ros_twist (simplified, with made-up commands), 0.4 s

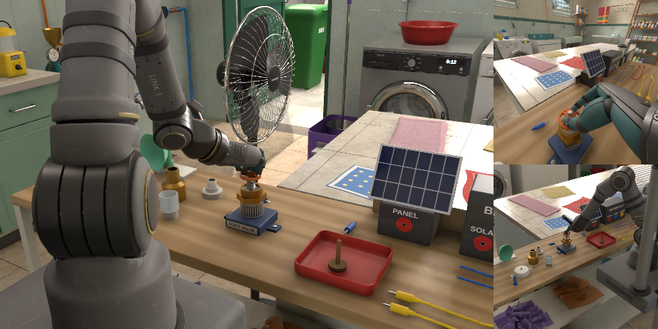R 508 94 122, 62 26 -74, 37 -93 -1, 5, tips 14 27 104, 13 52 105, 6 37 53. Base. Camera -226 -348 494, 79 48 -39, 51 -86 -2

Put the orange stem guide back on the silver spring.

twist: {linear: {x: -0.002, y: 0.000, z: -0.008}, angular: {x: 0.01, y: 0.02, z: 0.00}}
gripper: {position: 0.000}
thumb: {thumb_x: 0.000, thumb_y: 0.000, thumb_z: 0.000}
index: {index_x: 0.000, index_y: 0.000, index_z: 0.000}
middle: {middle_x: 0.000, middle_y: 0.000, middle_z: 0.000}
cmd_vel: {linear: {x: 0.000, y: 0.000}, angular: {z: 0.000}}
